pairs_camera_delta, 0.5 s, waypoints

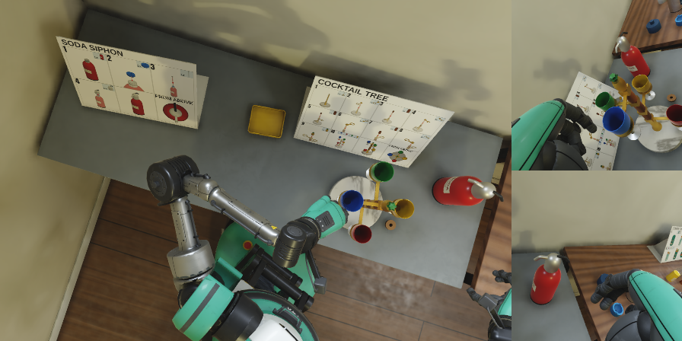R 548 272 951, -9 -11 99, 89 -46 3, 58, tips 15 11 124, 24 83 125, 6 84 125, -10 40 66, -21 39 59. L 162 116 949, -1 4 100, -89 46 -2, 48, tips 15 -4 124, 15 -89 126, 6 -44 74, -10 -40 66, -21 -39 59. Base. Camera 1414, 1 -6 -100

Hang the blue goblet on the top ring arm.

R: position x=+1 y=+0 z=+1 grip=+1 thumb thumb_x=+0 thumb_y=+0 thumb_z=+0 index index_x=+0 index_y=+0 index_z=+0 middle middle_x=+0 middle_y=+0 middle_z=+0 ring ring_x=+0 ring_y=+0 ring_z=+0 little little_x=-1 little_y=+0 little_z=+0 | L: position x=-5 y=+3 z=-2 rotation rx=-0.3 ry=-0.4 rz=+0.1 grip=+1 thumb thumb_x=+0 thumb_y=+0 thumb_z=+0 index index_x=+0 index_y=+0 index_z=+0 middle middle_x=+0 middle_y=+0 middle_z=+0 ring ring_x=+0 ring_y=-1 ring_z=-1 little little_x=+0 little_y=+0 little_z=+0
